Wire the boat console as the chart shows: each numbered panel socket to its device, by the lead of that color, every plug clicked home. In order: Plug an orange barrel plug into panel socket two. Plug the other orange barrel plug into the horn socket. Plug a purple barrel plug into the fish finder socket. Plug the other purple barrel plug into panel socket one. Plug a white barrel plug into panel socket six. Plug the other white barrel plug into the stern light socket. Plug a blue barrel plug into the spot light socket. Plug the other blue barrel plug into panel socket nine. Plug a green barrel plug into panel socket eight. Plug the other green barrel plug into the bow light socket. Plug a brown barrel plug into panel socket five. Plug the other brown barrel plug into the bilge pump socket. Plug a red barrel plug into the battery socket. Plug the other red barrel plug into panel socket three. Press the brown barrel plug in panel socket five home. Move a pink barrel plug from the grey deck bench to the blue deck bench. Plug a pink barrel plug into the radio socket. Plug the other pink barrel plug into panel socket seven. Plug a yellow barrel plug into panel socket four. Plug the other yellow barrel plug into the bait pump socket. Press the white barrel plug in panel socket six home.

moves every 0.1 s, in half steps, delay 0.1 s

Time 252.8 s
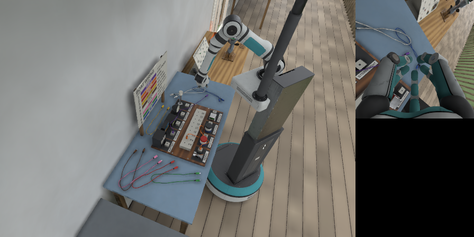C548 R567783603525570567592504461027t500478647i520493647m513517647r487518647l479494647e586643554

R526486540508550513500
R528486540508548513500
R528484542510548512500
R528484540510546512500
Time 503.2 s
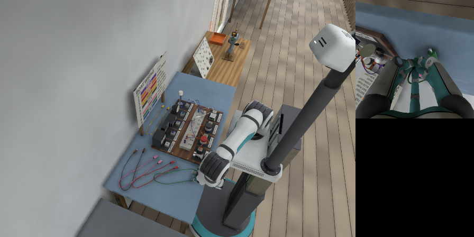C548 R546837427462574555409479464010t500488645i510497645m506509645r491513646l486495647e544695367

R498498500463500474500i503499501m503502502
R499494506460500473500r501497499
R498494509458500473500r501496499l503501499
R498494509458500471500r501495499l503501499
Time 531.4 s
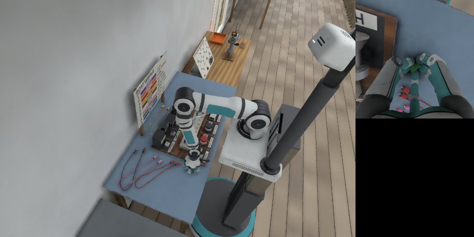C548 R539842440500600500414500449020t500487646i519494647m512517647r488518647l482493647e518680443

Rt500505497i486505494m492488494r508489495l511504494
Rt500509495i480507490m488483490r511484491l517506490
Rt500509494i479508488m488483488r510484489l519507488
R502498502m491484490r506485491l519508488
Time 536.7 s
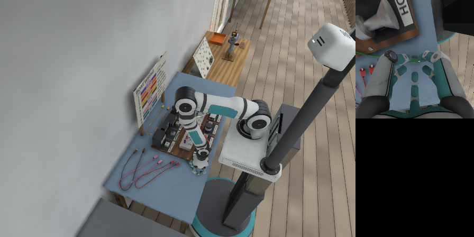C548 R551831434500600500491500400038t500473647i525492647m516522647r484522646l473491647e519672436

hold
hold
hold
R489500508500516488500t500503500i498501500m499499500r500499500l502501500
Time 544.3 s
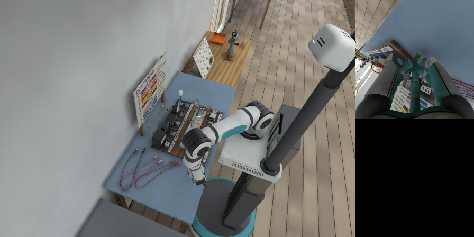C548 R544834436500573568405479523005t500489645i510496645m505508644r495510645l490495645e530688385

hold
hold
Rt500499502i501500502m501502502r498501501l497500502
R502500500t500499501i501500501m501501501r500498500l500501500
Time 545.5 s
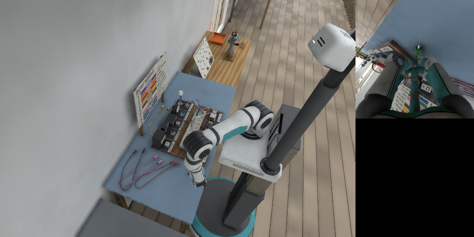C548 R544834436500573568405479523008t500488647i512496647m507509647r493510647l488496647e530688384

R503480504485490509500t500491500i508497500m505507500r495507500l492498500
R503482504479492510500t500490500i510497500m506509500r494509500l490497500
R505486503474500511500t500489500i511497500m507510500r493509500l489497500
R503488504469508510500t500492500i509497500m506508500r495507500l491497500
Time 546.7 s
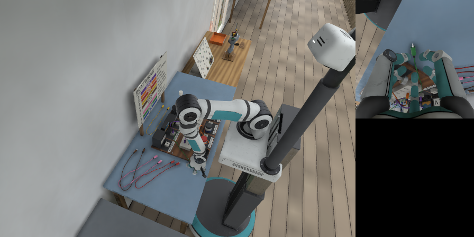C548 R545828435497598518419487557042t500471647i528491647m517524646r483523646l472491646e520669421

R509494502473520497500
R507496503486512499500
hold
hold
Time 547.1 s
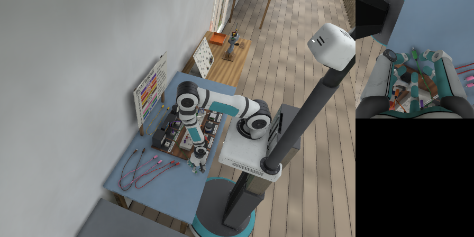C548 R546827435500600500428500569042t500471647i528491647m517524646r483523646l472491646e520666437

R502498500
R502506502
R502526502500504500500
R502544502500508500500
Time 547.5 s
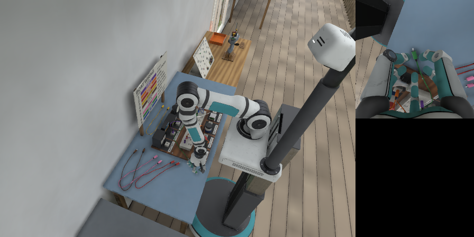C548 R547828435500600500428500569042t500471647i528491647m517524646r483523646l472491646e520667437

R502552502500508500500
R502550502500508500500
R502536502
R502522502t500503500i498501500m499498500r501498500l502500500
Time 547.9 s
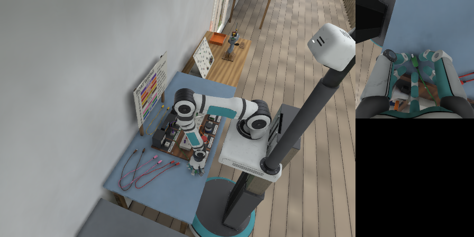C548 R547839435500600500432500573042t500471647i528491647m517524646r483523646l472491646e518678437

R502514502t500505500i495502500m497496500r503496500l504501500
R502508502t500505500
Rt500505500i495502500m497496500r503496500l504502500
Rt500505500i495501500m497496500r503496500l504502500
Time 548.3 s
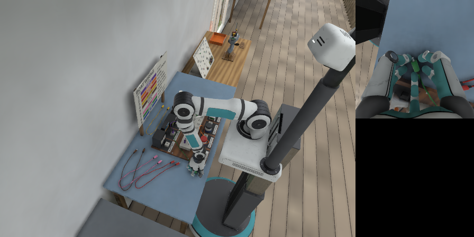C548 R547842435500600500433500574034t500476647i524492647m515521646r485520647l475492646e517682437

Rt500505500i495501500m497496500r503496500l504502500
Rt500505500i495501500m497496500r503496500l504501500
Rt500502500i499500500m497496500r503496500l505501500
Rt500500499m500500499r501499499l505501500
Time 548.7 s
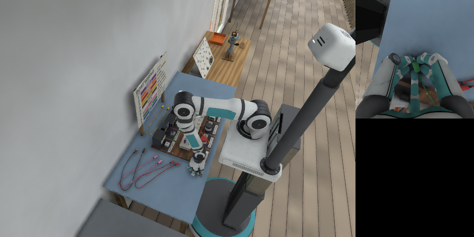C548 R547842435500600500433500574025t500480647i520494647m513517647r488516647l480494646e517682438

Ri500500499m500501499r501500499l505501500
R502502500l505502500
Rl505502500
Rl505502500
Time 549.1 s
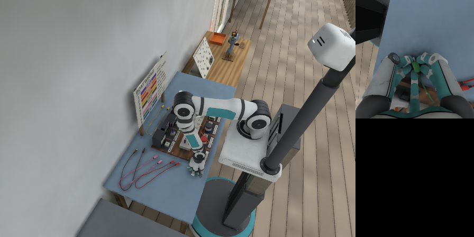C548 R547842435500600500433500574025t500480647i520494647m513517647r488516647l485495647e517682437

R502496502t500503499i495501498m497496498r503496498l503501498
R502488502t500508496i488503494m493490494r508490494l508502494
R502472500t500513493i483505490m489486490r511485490l514505489
R500456500498498502500m490488491r511486490
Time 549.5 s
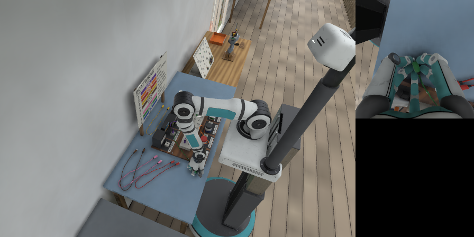C548 R547841435500600500433500574021t500481646i518495645m512514645r488514646l491497645e517679437

R497438505500494500500i486502493m490491493l512504492
R488424510500486500500i486499494m488493494r511490492
R476414515500472500500i486498494m487492493r510493494l511502494
R467406518500462500500i485497493l512502493
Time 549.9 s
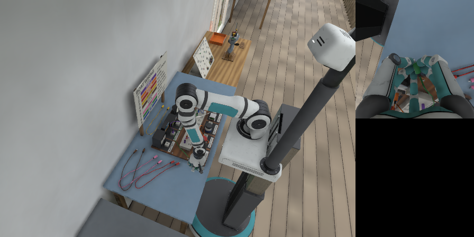C548 R544826436500600500427500568017t500483645i517498644m513512645r489510644l492498643e522662439

R460404524500460500500
R458404528500458500500i485496493m486493492r511493493l512501493
R455406533500458500500
R456410537500460500500i485495493m485493492r512494493
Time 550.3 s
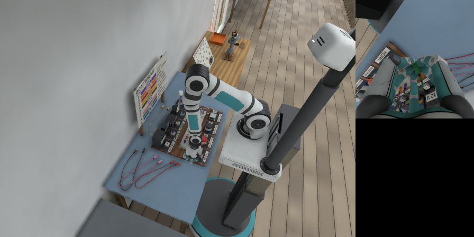C548 R535805442500600500409500542017t500483645i517498644m512512645r489510644l491498643e535638443

R456418539500462500500
R458428538500464500500
R462440537500470500500i484494493m484494492r513494493l512500494
R473456531500476500500
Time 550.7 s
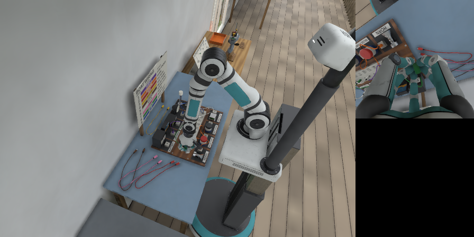C548 R526790449499600500402499518017t500483645i517498644m512512645r489510644l491498643e545627445

R487476517
R497492505500496500500i484493492r513495493l512501493
hold
R504500501m483495492r514496493
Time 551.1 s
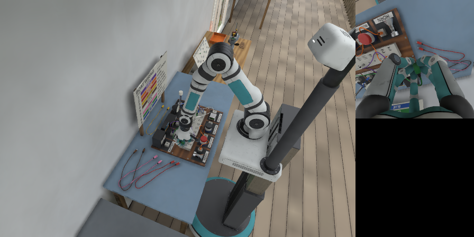C548 R522784453500600500400500507017t500483645i516497645m512512645r489510644l491497644e550623446

hold
hold
hold
Rt500510494m482495491r515496493l512500493 B501495501
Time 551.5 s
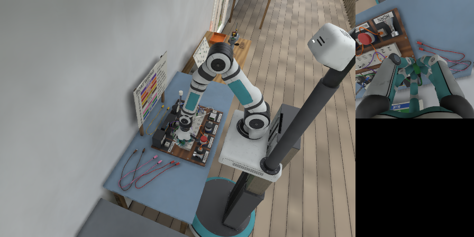C548 R522784453500600500400500507017t500483645i516497644m512513645r490510644l491497644e550623446

B503484501
B505470500
B508458500
B510449500
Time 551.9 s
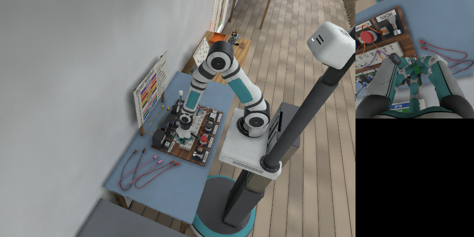C548 R523784458500600500400500506017t500483645i516497644m512513645r490511644l491497644e551623453

Rr516497493 B510443501
B511441501
B511442500
B510447500
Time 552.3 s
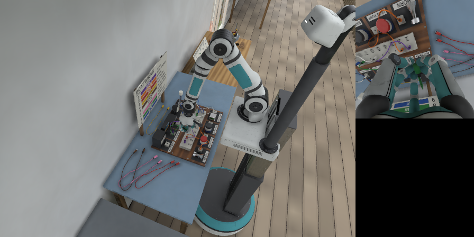C548 R529784484500600500400500506017t500483645i516497644m512513645r490511644l492497644e556623477

B508454501
B506464500
Rl512499493 B504477500
B502490500
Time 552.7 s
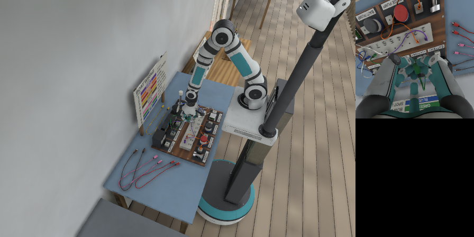C548 R534784506500600499400500506016t500483645i516497644m512513645r490511644l492497644e561623499

hold
hold
hold
hold
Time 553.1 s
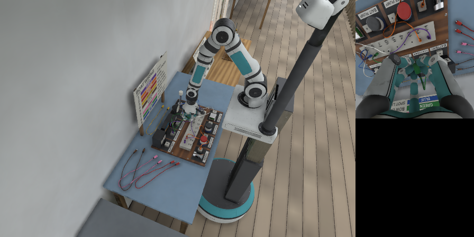C548 R533784506500600500400500506016t500483645i516497644m512513645r490511644l492497644e561623499

hold
hold
hold
hold
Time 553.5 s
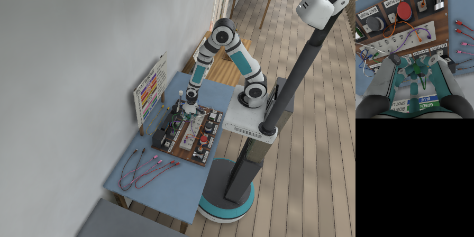C548 R534784506500600500400500506016t500483645i516497644m512513645r490511644l492497644e561623499

R513494526500492500500l511498494
R525492557500482500500
R533490579500474500500
R537490593500470500500
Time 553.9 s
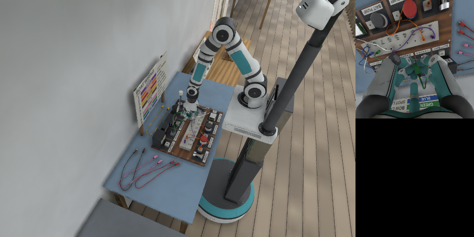C548 R536783512500600500400500500016t500483645i516497644m512513645r490511644l492497644e563623503

R541492602500466500500
R542494608502464500500
R543496610502464500500
R543498610502464500500
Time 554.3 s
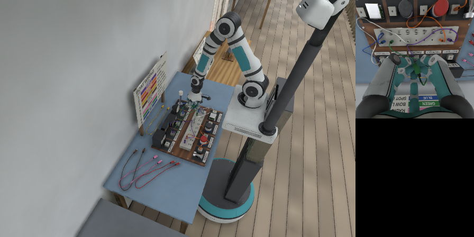C548 R544782534500600499403499475016t500483645i516497644m512513645r490511644l492497644e570622517

R543502610502462500500
R543506610502460500500
R541508611502462500500
R541512611502462500500
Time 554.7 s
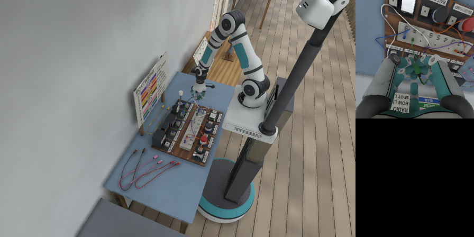C548 R552782558499600499415499448016t500483645i516497644m512513645r490511644l492496644e578625530

R539514611502462500500
R538516609502464500500
R540520607502468500500
R539526605502472500500
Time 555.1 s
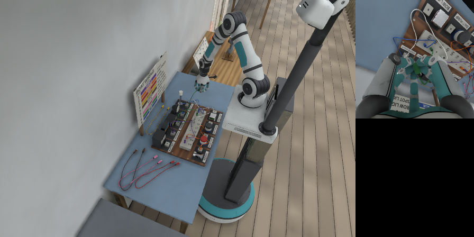C548 R562786586499600499435499424016t500483645i516497644m512513645r490511644l492496644e585635546

R537538601502474500500
R534548597502476500500
R533556594502478500500t500511494r516498493l511500494
R535562589502480500500
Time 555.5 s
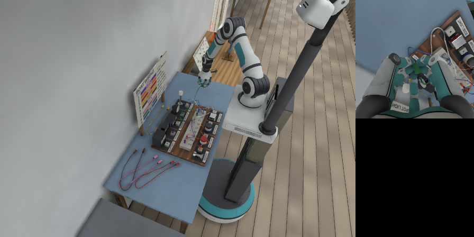C548 R568794606500600499449499414016t500483645i516497644m512513645r490511644l492496644e589645556

R534568583502482500500
R531572580502484500500
R530576578502486500500
R532578573502488500500
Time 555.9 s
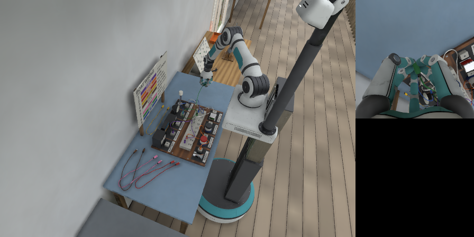C548 R576812627500600498463499407016t500483645i516497644m512513645r490511644l492497644e594672569

R530580566502490502500
R525582558504492501500
R515578540
R510572523502498500500
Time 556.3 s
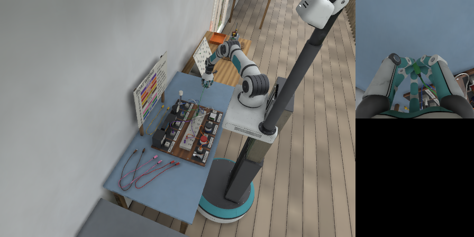C548 R582828641500600499470499405016t500484645i516497644m512513645r490511644l492497644e598692572

R504560509
R500546500
R500526498
Rt500508496i489498495m489493494r509495495l508500496
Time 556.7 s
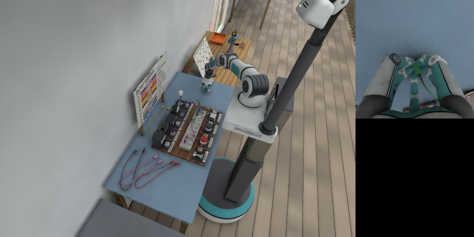C548 R583842644500600499471499404016t500484645i516497644m512513645r490511644l492497644e599713569

Rt500503499i496498499m495499499r504499499l503500499
R500500498t500499500i500499500m500501500r500501500l499500500
Ri500499500
Ri500499499m500501499r500501499
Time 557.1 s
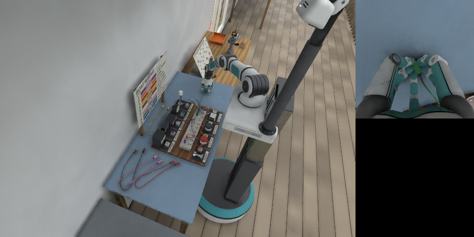C548 R583843644500600500471500404018t500483645i518498645m513513645r489511645l491497645e599713569

Rt500499500i500499500m500501500l499499500
Rt500496500i502498500m501503500r499503500l497499500
Rt500491501i507495501m503507501r496508501l490497501
Rt500489501i509493501m503510501r496510501l487496501
